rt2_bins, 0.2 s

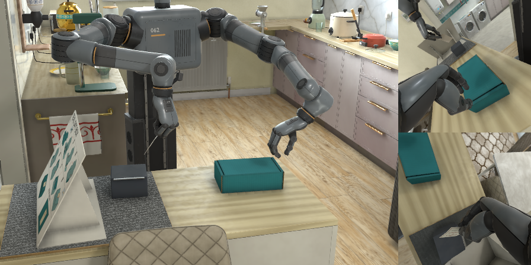R 520 -223 1108, -52 -23 -82, 81 17 -56, 0, tips 16 38 123, 24 50 125, 6 44 67, -13 42 60. L 630 185 1010, -5 -5 -100, 29 96 -6, 23, tips 17 -27 123, 25 -66 124, 6 -67 124, -14 -67 121. Base. Camera 1988 -836 1686, -84 43 -34, 46 89 0

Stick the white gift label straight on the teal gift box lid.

0 130 159 131 122 125 171 255 128 129 128 128 128 128 128 128 128 128 128 128 128 128 128 128 128 128 194 128 128 128 128 128 128 128 128 128 128 128 128 128 128 128
